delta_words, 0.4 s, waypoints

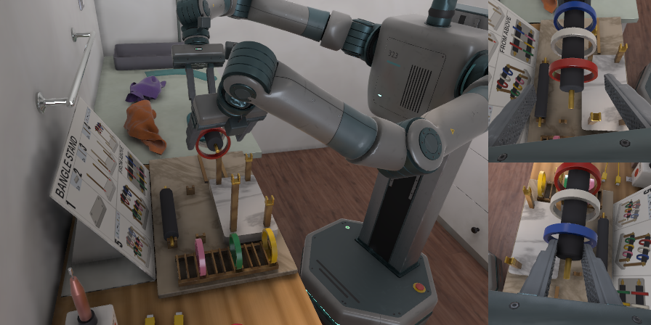R -85 406 835, 14 80 -58, -97 0 -24, 35. L -45 388 668, -24 78 58, 92 0 38, 98. Base. Camera 682, 2 56 83, 100 -4 0

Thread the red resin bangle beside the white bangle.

R right 30 down 31 near 7 tipaway 0 close 34 L right 7 down 10 near 47 tipaway 2 ccw 18 tipright 1 B500500500
